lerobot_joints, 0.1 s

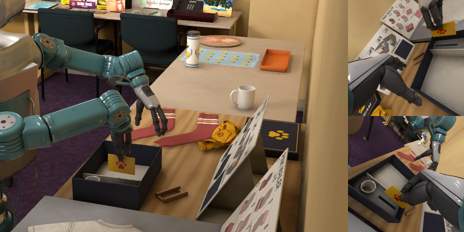R joints 90 13 -75 72 103 -72 -47, 521 37 159, 0 1 -100, -20 98 1, 0, tips 15 39 124, 22 53 125, 5 52 125. L joints 54 58 -36 123 58 -80 29, 501 252 162, 0 0 -100, -94 34 0, 96, tips 15 9 124, 22 -103 125, 4 -103 125. Torso joints 241. Base. Camera 1230 -1196 865, -37 85 -38, 91 41 2
{"right_j1.pos": 89.8, "right_j2.pos": 12.7, "right_j3.pos": -75.2, "right_j4.pos": 72.0, "right_j5.pos": 102.6, "right_j6.pos": -71.7, "right_j7.pos": -47.1, "right_grip.pos": 0, "right_thumb_x.pos": 15.4, "right_thumb_y.pos": 39.0, "right_thumb_z.pos": 124.3, "right_index_x.pos": 21.5, "right_index_y.pos": 53.5, "right_index_z.pos": 125.2, "right_middle_x.pos": 4.6, "right_middle_y.pos": 52.5, "right_middle_z.pos": 125.2, "left_j1.pos": 54.2, "left_j2.pos": 58.0, "left_j3.pos": -35.9, "left_j4.pos": 123.0, "left_j5.pos": 58.2, "left_j6.pos": -79.6, "left_j7.pos": 29.2, "left_grip.pos": 100, "left_thumb_x.pos": 14.7, "left_thumb_y.pos": 8.8, "left_thumb_z.pos": 124.0, "left_index_x.pos": 21.6, "left_index_y.pos": -102.9, "left_index_z.pos": 125.2, "left_middle_x.pos": 4.2, "left_middle_y.pos": -102.8, "left_middle_z.pos": 125.3, "t1.pos": 241.1, "forward.pos": 0.0, "left.pos": 0.0, "turn_left.pos": 0.0}

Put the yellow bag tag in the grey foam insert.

{"right_j1.pos": 88.8, "right_j2.pos": 13.5, "right_j3.pos": -75.6, "right_j4.pos": 74.0, "right_j5.pos": 100.9, "right_j6.pos": -70.0, "right_j7.pos": -47.6, "right_grip.pos": 0, "right_thumb_x.pos": 15.3, "right_thumb_y.pos": 51.3, "right_thumb_z.pos": 120.1, "right_index_x.pos": 20.5, "right_index_y.pos": 46.1, "right_index_z.pos": 122.3, "right_middle_x.pos": 4.9, "right_middle_y.pos": 45.8, "right_middle_z.pos": 121.6, "left_j1.pos": 54.2, "left_j2.pos": 58.0, "left_j3.pos": -35.9, "left_j4.pos": 123.0, "left_j5.pos": 58.2, "left_j6.pos": -79.6, "left_j7.pos": 29.2, "left_grip.pos": 100, "left_thumb_x.pos": 14.8, "left_thumb_y.pos": 8.5, "left_thumb_z.pos": 124.2, "left_index_x.pos": 21.5, "left_index_y.pos": -102.2, "left_index_z.pos": 125.4, "left_middle_x.pos": 4.3, "left_middle_y.pos": -103.3, "left_middle_z.pos": 125.3, "t1.pos": 241.1, "forward.pos": 0.0, "left.pos": 0.1, "turn_left.pos": 0.0}
